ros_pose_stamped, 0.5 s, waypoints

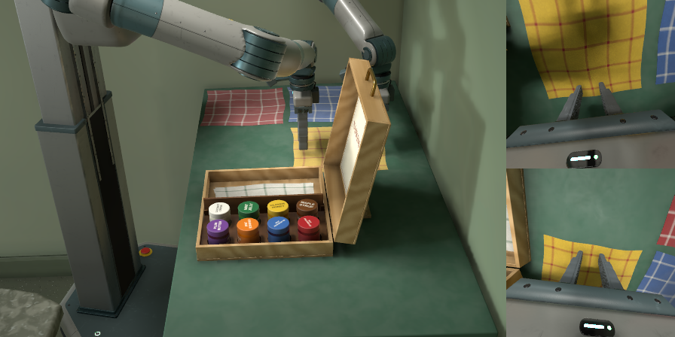R 513 90 827, 0 0 -100, -23 97 0, 38. L 706 127 827, 0 0 -100, -23 97 0, 41. Base. Camera 811 -1515 1751, -23 82 -52, 97 24 -5
right_pose: {position: {x: 0.5127, y: 0.0903, z: 0.8271}, orientation: {x: -0.113, y: 0.994, z: 0.000, w: 0.001}}
right_gripper: {position: 0.0385}
left_pose: {position: {x: 0.7061, y: 0.1270, z: 0.8273}, orientation: {x: 0.113, y: -0.994, z: 0.001, w: 0.000}}
left_gripper: {position: 0.0409}
base: {forward: 0.0000, left: 0.0000, turn_left: 0.000}

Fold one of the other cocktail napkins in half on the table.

right_pose: {position: {x: 0.5136, y: 0.0866, z: 0.8126}, orientation: {x: -0.113, y: 0.994, z: 0.000, w: 0.001}}
left_pose: {position: {x: 0.7053, y: 0.1273, z: 0.8121}, orientation: {x: 0.113, y: -0.994, z: 0.000, w: 0.000}}
base: {forward: 0.0000, left: 0.0001, turn_left: 0.000}
